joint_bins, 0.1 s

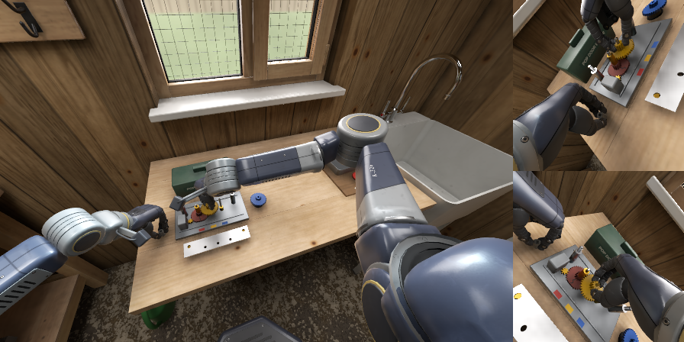R joints 21 94 -99 101 57 -64 70, 489 11 59, 0 0 -100, 94 35 0, 8, tips 15 35 124, 24 60 125, 6 57 124, -9 40 61, -21 40 55. L joints 65 75 -96 112 62 -55 21, 465 172 19, 0 -1 -100, -85 52 -1, 6, tips 14 -34 125, 25 -55 127, 6 -55 125, -10 -43 56, -22 -41 51. Torso joints 513. Base. Head -18 43. Camera 112 -25 539, 69 -23 -69, -31 -95 0

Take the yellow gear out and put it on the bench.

129 135 134 128 138 125 124 0 128 128 128 128 128 128 128 128 128 128 128 128 128 128 127 128 129 129 129 129 127 128 25 128 129 128 128 127 128 128 127 128 128 128 128 128 128 128 127 128 128 128 128 128
